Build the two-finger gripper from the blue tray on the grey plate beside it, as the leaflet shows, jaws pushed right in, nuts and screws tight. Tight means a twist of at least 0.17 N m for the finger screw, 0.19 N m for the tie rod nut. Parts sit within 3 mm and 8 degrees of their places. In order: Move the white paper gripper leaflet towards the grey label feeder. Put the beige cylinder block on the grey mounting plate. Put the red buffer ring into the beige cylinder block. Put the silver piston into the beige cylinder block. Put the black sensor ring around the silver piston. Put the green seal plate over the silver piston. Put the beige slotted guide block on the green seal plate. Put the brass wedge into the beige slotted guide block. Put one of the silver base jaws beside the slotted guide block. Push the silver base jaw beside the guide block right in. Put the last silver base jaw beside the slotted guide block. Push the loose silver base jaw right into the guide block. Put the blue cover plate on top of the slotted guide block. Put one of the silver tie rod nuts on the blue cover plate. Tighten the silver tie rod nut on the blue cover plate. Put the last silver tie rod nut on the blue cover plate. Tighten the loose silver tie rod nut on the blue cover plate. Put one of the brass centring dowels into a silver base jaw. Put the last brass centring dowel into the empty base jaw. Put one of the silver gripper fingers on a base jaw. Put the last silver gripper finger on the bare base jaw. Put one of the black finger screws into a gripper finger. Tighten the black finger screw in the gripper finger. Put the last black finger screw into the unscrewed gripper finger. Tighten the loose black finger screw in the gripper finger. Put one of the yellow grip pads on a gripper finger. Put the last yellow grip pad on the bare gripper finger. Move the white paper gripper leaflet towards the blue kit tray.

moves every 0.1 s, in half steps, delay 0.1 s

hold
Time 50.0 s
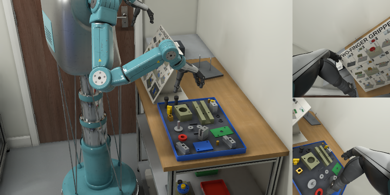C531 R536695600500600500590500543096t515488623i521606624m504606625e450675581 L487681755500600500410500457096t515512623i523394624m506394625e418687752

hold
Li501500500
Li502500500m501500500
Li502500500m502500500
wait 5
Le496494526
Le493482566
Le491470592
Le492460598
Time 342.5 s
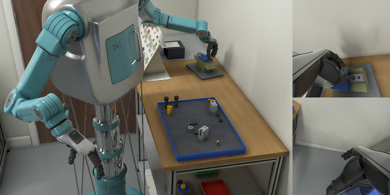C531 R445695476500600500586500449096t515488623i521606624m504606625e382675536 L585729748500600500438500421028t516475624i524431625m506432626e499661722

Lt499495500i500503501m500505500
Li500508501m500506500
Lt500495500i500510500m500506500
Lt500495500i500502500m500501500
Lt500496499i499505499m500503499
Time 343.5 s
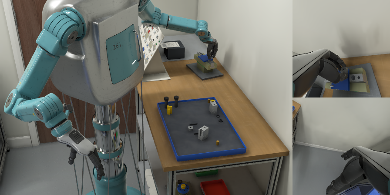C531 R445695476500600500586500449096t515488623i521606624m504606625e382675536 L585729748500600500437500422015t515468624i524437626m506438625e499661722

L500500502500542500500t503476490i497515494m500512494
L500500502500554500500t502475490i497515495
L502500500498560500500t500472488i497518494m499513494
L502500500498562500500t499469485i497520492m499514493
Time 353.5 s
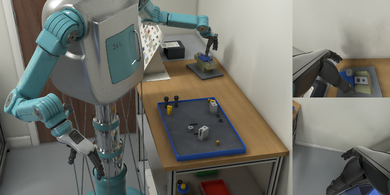C531 R445695476500600500586500449096t515488623i521606624m504606625e382675536 L584722749500600500444500417096t515511623i524399625m507396625e498659724

hold
hold
hold
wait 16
L495490485500504500500t500496501i500501500m500502500
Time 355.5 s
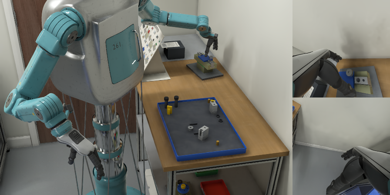C531 R445695476500600500586500449096t515488623i521606624m504606625e382675536 L584722749500600500444500417096t515512623i524396625m507394625e498659724

L489480463500508500500t500488502i500507501m500508501e480494510
L479488431500516500500t500483501i500511500m500513500e466500508
L472502403500524500500t500486500m500513500e459510500
L467510386500530500500t500489500i500504498m500512500e458514496
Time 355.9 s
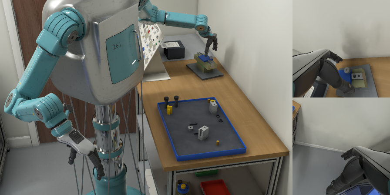C531 R445695476500600500586500449096t515488623i521606624m504606625e382675536 L582720741500600500439500421083t515501625i524405627m507402625e494659725

L466510381500534500500t500489500i500506499m500512500e464512497
L465512379500538502500t500485500i500511500m500512500e470508498
L465512379498542502500i500512500m500512500e476504499
L466512379498548502500t500497500i500512500m500507500e482500500
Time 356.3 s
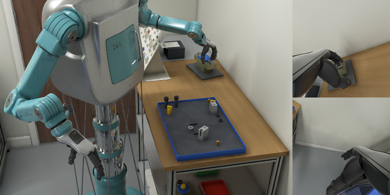C531 R445695476500600500586500449096t515488623i521606624m504606625e382675536 L574722714500600501419501441050t515483624i524416625m507420625e485662724

L464512381500552500500t500498500i500505500m500505500e489498502
L466514379498556500500i500505500m500503500
L466514379498560502500t500497500i500502500
L466512379500564502500t501485497i499508499m499508498
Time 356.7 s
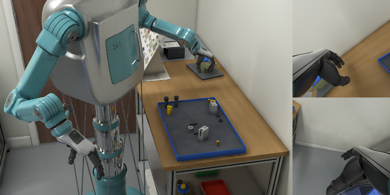C531 R445695476500600500586500449096t515488623i521606624m504606625e382675536 L567725688500600501403501476039t515480624i524425625m507427625e484662724

L466512381500568500500t500497500i500502500m500502500e534490505
L468514384498570500500t500503500m500499500e546486505
L467514386498572502500
L470514390498572502500m500498501
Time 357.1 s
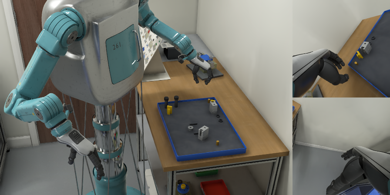C531 R445695476500600500586500449096t515488623i521606624m504606625e382675536 L559727663501600501403500525032t515476624i523428625m507429625e493660724

L472514395498572502500
L472514401500574500500
L474512405500574500500
L477512410500572502500
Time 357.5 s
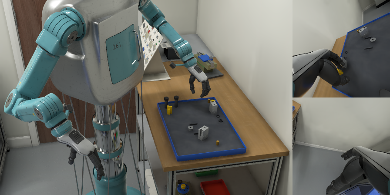C531 R445695476500600500586500449096t515488623i521606624m504606625e382675536 L553730641501600501429500571036t515478624i524428625m507428626e508660719

L478512412498572502500
L480510415498574500500
L480510417500574500500
L482510417500572502500
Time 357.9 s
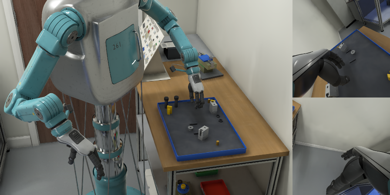C531 R445695476500600500586500449096t515488623i521606624m504606625e382675536 L548733622501600500475500597036t515478624i524428625m507428626e523661708

L481512419500572502500
L482510423500570500500
L483510431498562500500
L487516453498544500500
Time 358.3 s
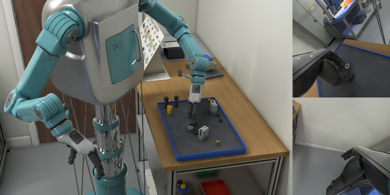C531 R445695476500600500586500449096t515488623i521606624m504606625e382675536 L543735605500600500526499597036t515478624i524428625m507428626e532665690

L493522474500526500500
L498516489
hold
L500502500500500500500
